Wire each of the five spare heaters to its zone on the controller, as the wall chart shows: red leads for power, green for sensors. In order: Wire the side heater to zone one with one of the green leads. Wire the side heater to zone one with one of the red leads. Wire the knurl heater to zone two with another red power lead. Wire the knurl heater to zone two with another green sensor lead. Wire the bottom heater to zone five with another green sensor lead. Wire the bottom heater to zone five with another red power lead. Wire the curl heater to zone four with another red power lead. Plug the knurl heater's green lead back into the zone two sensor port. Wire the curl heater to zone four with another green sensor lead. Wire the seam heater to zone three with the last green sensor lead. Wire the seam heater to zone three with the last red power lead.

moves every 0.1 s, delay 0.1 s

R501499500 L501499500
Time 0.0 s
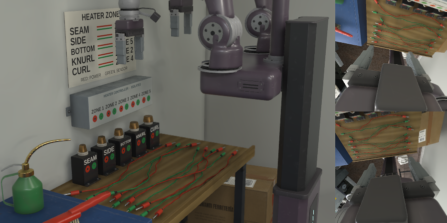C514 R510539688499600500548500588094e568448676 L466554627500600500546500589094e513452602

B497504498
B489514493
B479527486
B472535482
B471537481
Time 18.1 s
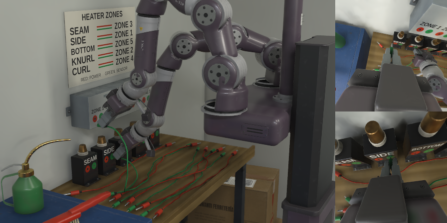C514 R448648663440572536551499586010e510543644 L443602613440571535549499587008e494494586

hold
hold
R498499502500500501500
R496498503
R495498504
R494498505501500502500
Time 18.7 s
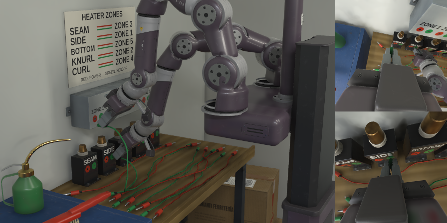C514 R448648664441572535551499586010e510543644 L443602613440571535549499587008e494494586

hold
hold
hold
R499498502500500501500
R501499500 L501499501
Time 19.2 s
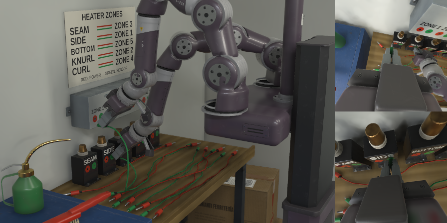C514 R447648664440572535550500586010e510544644 L443602613440571535549499587008e494494586

R502499500
R502499500500500500500
hold
hold
hold
hold
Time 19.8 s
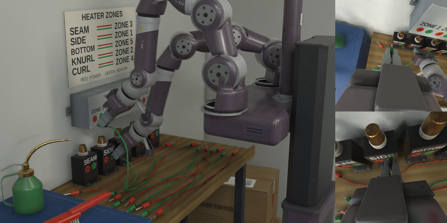C514 R447648664440572535550500586010e510543644 L443602613440571535549499587008e494494586

hold
R503499500
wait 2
R502499500500501500518
hold
R503498499500500500500
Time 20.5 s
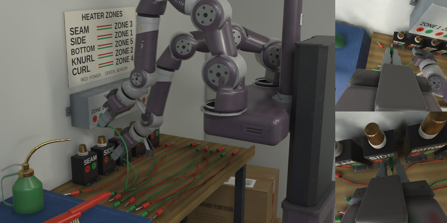C514 R447648664440572536551500586028e510543644 L443602613440571535549499587008e494494586

R505497498
R510492496
R517488492500502500500
R527486488500506500500
R536486486500510501500e505481478 L502499501e501500500
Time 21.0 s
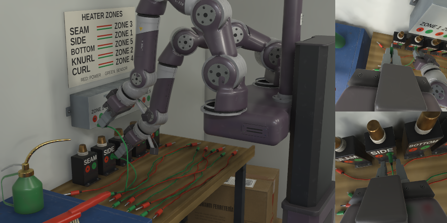C514 R455644660442572538554500584028e512537640 L443603613440572535549499587008e494494586

R544487484500513501500 L503499506
R550487485501516500500 L504500513
R553487495501518500500 L506501524
R553488508501518500500 L508501534
R546490526500516500500 L509502540
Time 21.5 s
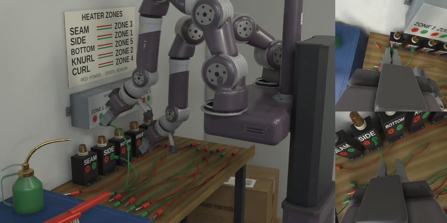C514 R483636657455571554577500564028e517528627 L445603625440572535549499587008e497495593

R539492539500513500500 L509502541500501501500
R532495545500511500500 L509502540
R527496543501509500500 L508502538
R520496532501506500500 L504502533
R513497520500504500500 L500501527
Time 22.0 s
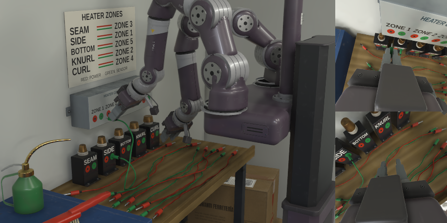C514 R497634676464571560586501551028e518525640 L448605644439571535550500587008e501499606

R507498510 L497501519
L495501512500500500500
L497501505
hold
L501498500
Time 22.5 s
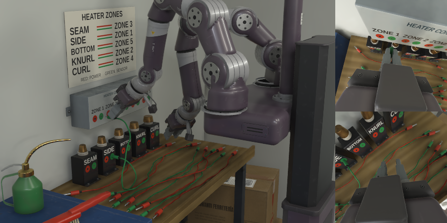C514 R498634679465571561587500550028e518524642 L446606650439571535550499587008e500501610

hold
hold
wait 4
R500499499 L501499499
hold
L501499499
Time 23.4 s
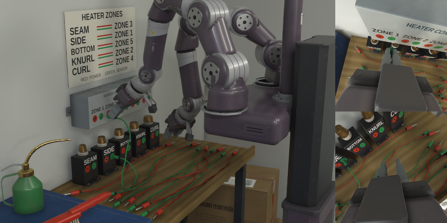C514 R498634678465571561587500550028e518524642 L446606650439571535550499587008e500501609

hold
hold
L497500500
L493500500499501499500
L492499502
L493499504
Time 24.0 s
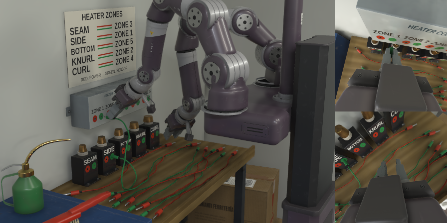C514 R498634678465571561587500550028e518524642 L444606650440572535550500586008e498502609

L492499505
L491498506500500501500
L490498506501500502500
L491498505
hold
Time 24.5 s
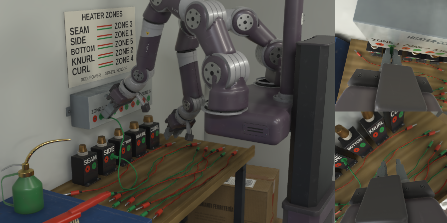C514 R498634678465571561587501550028e518524642 L440606653440572535551500586009e496503610

L496497503
hold
hold
L498498501
L501499499500500501500
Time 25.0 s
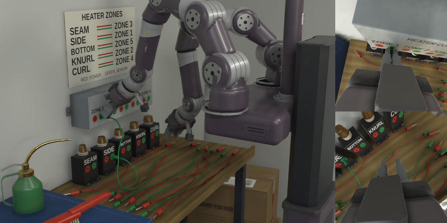C514 R498634678465571561587501550028e518524642 L440606653441572535551500586008e496503610

hold
hold
hold
R502500502500501500500 L501499499500499500520
R503501505500503501500
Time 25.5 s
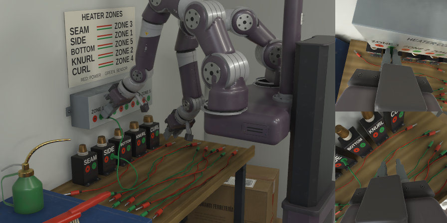C514 R498634679465571561587500549028e518524643 L440606653440572535551500586008e497503610

R506502510500505501500 L502498499
R509503514500507501500 L505497497
R511504518500509501500 L510493494
R512504522500511501500 L515489491
R513505524499512502500 L520487484501496500500
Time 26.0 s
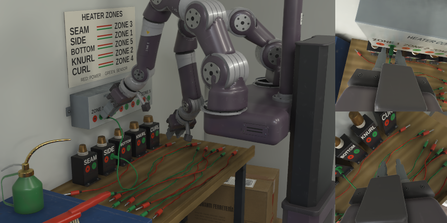C514 R502636686472571565593502538028e517527649 L442604651440572535550500586028e499500608

R514505524499512502500 L525487476501491501500
R514505523500512501500 L526493468500487501500
R513505523500512501500 L524501461500484501500
R512506524500512502500 L515514458500482501500
R511506524500512502500 L506526457499482500500
